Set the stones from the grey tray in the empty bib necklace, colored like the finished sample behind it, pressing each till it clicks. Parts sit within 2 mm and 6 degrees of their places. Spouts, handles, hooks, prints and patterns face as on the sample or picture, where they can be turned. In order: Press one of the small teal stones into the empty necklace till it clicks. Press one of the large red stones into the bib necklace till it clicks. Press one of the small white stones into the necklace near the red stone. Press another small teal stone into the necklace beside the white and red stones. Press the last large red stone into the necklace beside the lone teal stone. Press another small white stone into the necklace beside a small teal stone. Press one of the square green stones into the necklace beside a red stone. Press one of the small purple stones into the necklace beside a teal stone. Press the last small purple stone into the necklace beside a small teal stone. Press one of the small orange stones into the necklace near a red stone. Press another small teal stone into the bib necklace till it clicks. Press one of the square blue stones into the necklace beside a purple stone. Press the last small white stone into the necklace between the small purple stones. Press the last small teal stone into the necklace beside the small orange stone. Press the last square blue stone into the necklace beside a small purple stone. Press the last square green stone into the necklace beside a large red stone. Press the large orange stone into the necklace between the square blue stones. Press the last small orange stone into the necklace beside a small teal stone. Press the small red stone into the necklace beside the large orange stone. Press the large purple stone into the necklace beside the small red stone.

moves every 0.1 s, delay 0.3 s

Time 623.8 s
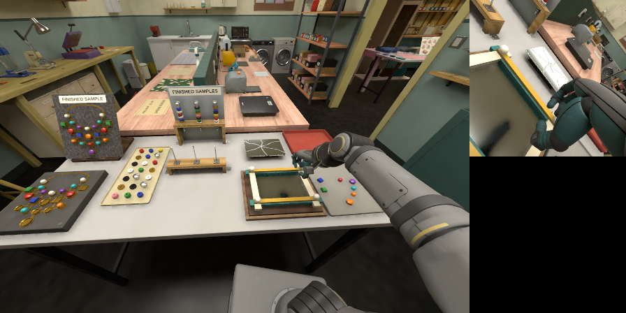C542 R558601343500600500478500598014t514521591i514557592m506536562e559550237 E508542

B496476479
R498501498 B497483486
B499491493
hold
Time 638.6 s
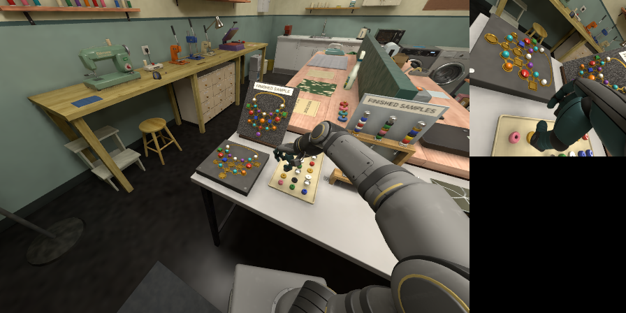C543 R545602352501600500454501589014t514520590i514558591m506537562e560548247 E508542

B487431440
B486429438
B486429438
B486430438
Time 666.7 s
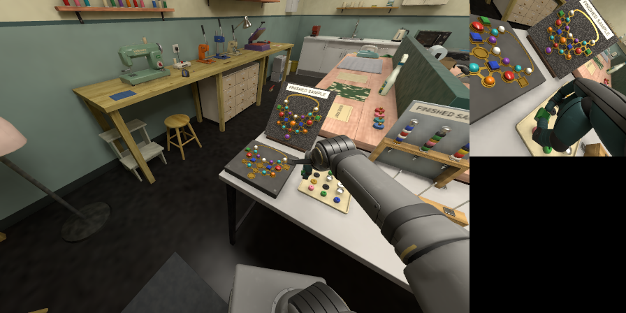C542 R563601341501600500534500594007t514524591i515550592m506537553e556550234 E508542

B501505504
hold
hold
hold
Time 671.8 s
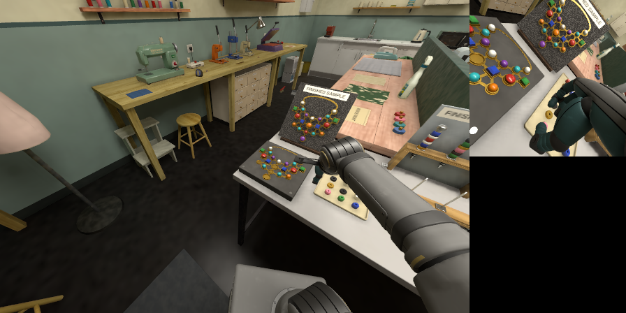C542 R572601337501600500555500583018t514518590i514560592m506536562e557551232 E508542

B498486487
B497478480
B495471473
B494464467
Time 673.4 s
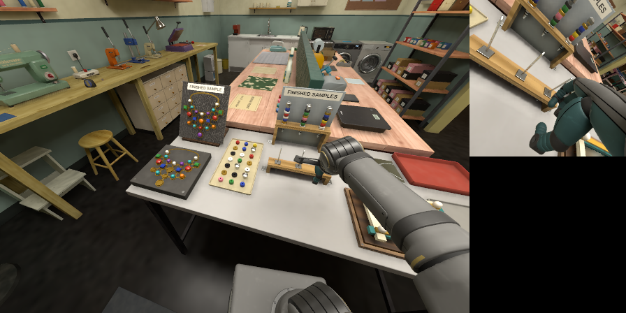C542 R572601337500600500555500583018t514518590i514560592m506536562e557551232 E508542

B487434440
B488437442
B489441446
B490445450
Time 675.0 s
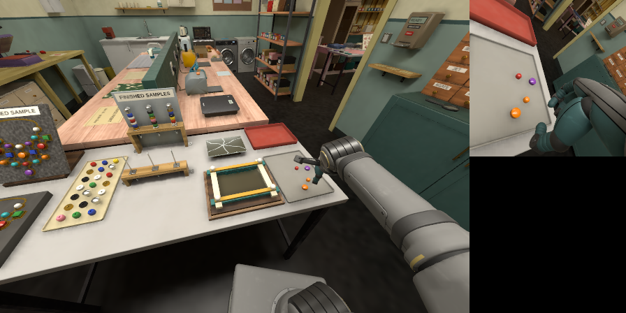C542 R571601337500600500555500583018t514518590i514560592m506536562e557551232 E508542

R501511503500497500500
R503522508500493500500
R505535514501489500500
R506543518501487500500
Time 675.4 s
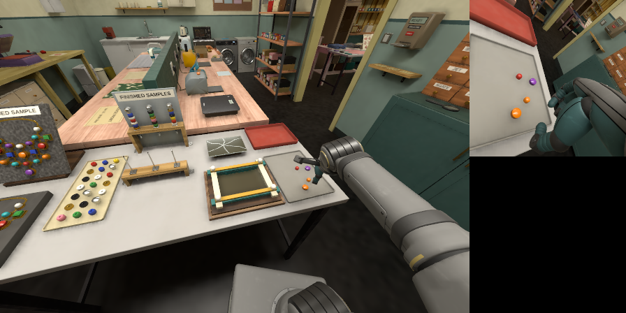C542 R572602338501600500554500584018t514518590i514560592m506536562e557551233 E508542

R505542516500487501500
R503536510500487501500
R501525504501489500500
R500516500501491500500
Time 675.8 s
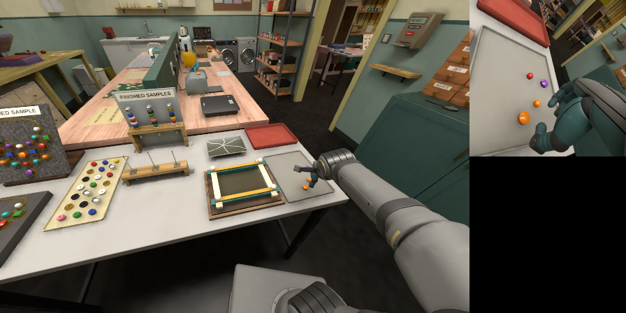C542 R573617344500600499541500591018t514518590i514560592m506536562e556549241 E508542

hold
R499503497500497500500
hold
hold
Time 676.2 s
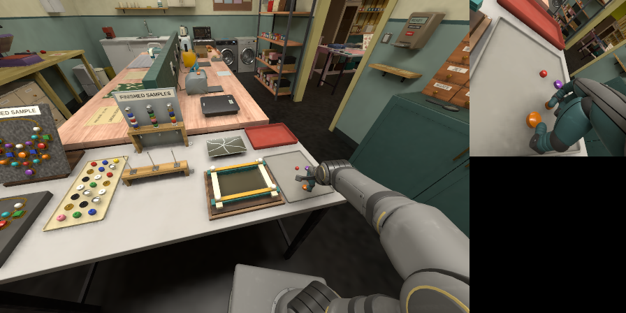C542 R574624346500600500529500596018t514518590i514560592m506536562e556548245 E508542

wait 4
R499499497
hold
hold
hold
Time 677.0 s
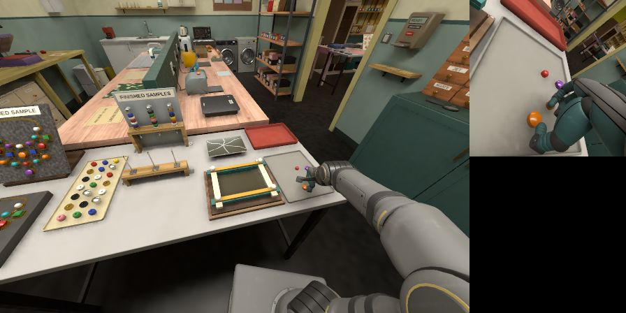C542 R574623346500600500528500596018t514518590i514560592m506536562e556548245 E508542

R497506496
R496511496500501501500
R496513496
R497511496t500503500i500497500
R498508496500500500500t501505500i501495500
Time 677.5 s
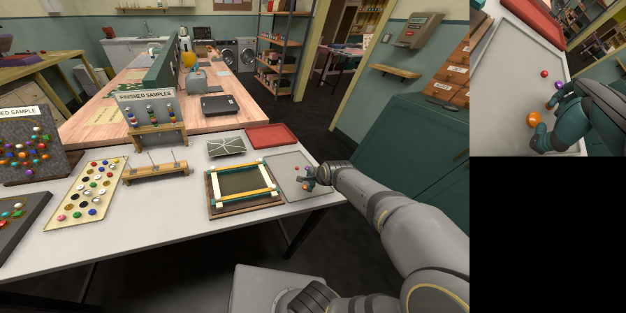C542 R574625346500600500528500596018t514518590i514560592m506536562e555548246 E508542

R498505496i501495500
Ri501495500
Rt500499500i500495500
Rt500497500i500499500
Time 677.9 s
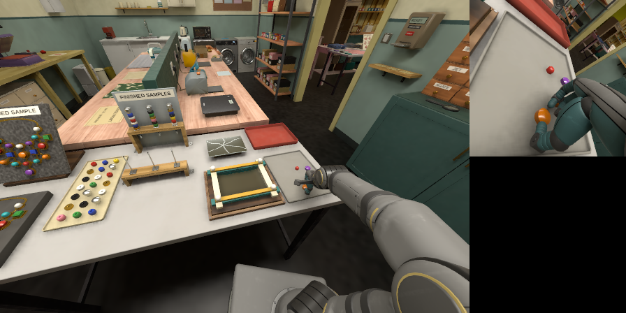C542 R574628346499600500529500596013t514521590i514557592m506536562e555548247 E508542

Rt500501499i500497498
Rt500506498i501495497m500500498
R498499496t500508498i501493496m500500497
R498496496
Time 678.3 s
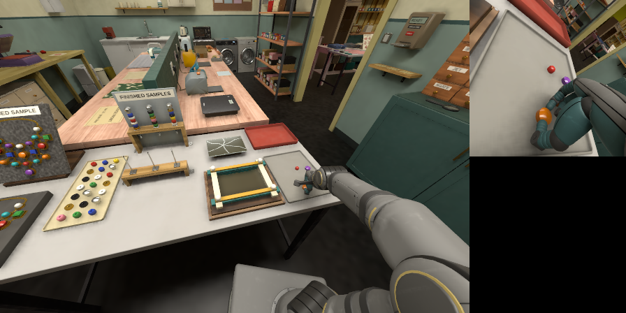C542 R574629346500600500529500596012t514521590i515553592m506536562e555548248 E508542

R498492497500499500500t501508497i502491496m500500497
R497484497500498500500
R495476497m500500497
R489467496500498500500
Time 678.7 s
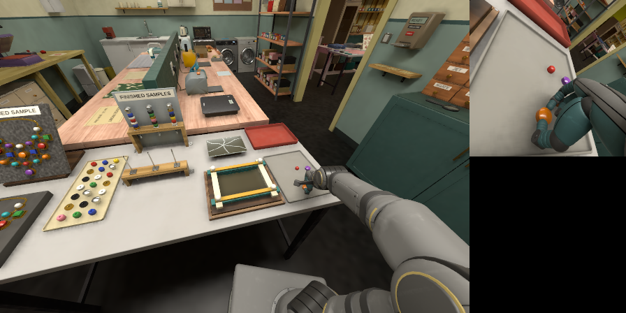C542 R573628346500600500529500596010t514523591i515553591m506536559e555548247 E508542

R483460496
R478459496500498500500m500500498
R477462495e503501499
R481469495500498500500
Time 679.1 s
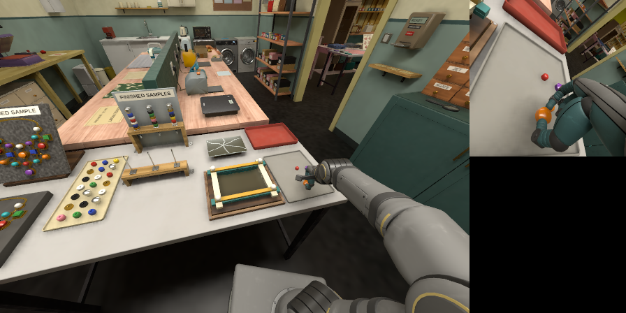C542 R571618346500600500526500596009t515523591i516553591m506536556e557549241 E508542

R485475496m500501498
R492485497
R496495498
R499500498
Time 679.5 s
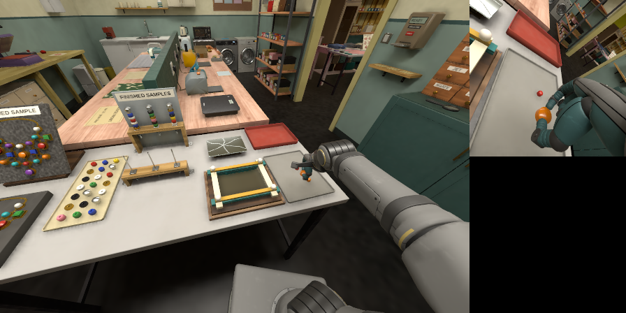C542 R564604345500600500524500597009t515523591i516553591m506537554e559550237 E508542

hold
hold
hold
hold
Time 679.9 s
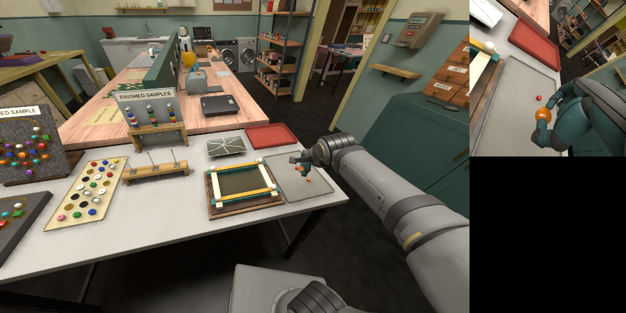C542 R562601345500600500524500597010t515523591i516553591m506537553e559550237 E508542

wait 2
B500502501
B501507506
R499501497 B502514513
B502522520
R498501498 B503530526
R498501498 B503537533
B504543539
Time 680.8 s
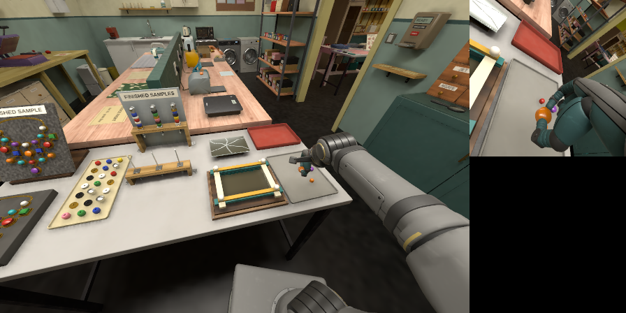C542 R562601345500600500524500597010t515523591i516553591m506537553e557550237 E508542

B504549544
B505554548
B505559553
B504563557
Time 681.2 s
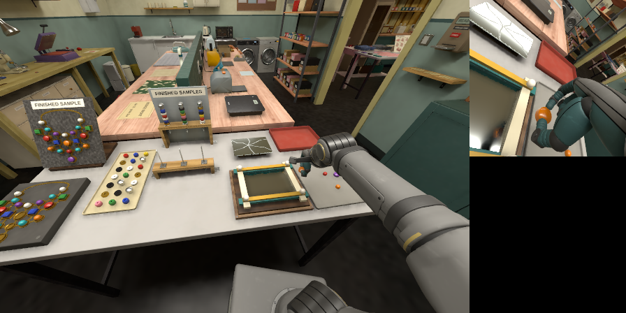C542 R562601345500600500524500597010t515523591i516553591m506537553e559550237 E508542

B504567560
Rt500508496i501491497 B505569562
B505571563
B504572564
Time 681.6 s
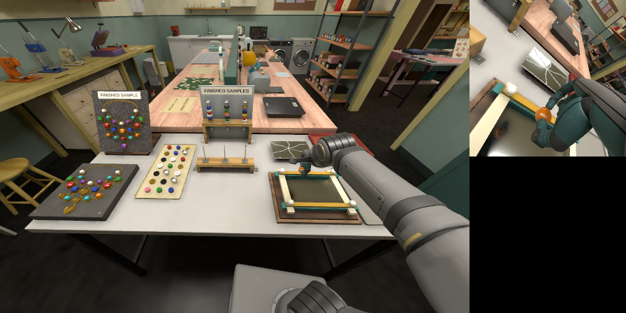C542 R562601344500600500524500597010t515523591i516553591m506537553e555550238 E508542

B504572564
B505571564
B505570563
B505568560
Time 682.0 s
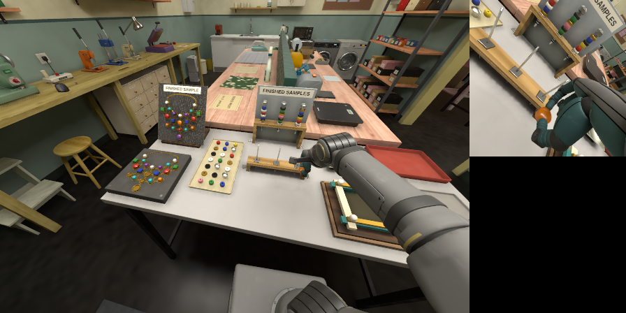C542 R562601344500600500524500597010t515523591i515553593m506537553e555550238 E508542

B504564557
B504560554
B504555550
B504550545
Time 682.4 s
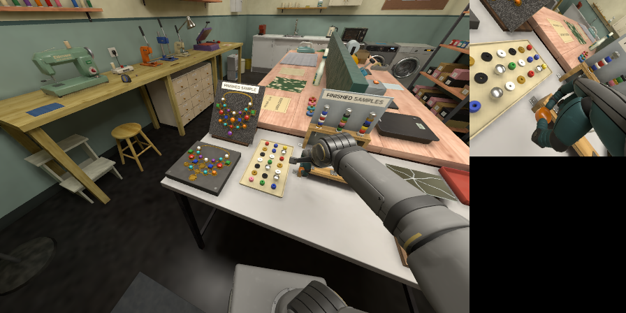C542 R562601344501600500524500597010t514523591i515553593m506537553e556550238 E508542

B504544540
B504538534
B503531528
B502524521
